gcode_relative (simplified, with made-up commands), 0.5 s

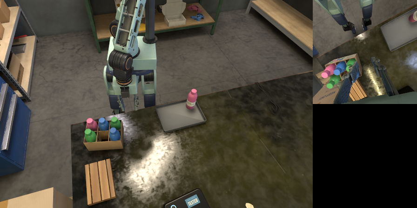R 373 20 1016, 0 2 -100, -2 100 2, 48. Base. Camera 909 104 1747, -60 5 -80, 6 100 2

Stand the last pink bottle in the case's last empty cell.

G91 G1 X-41.9 Y108.0 Z10.3
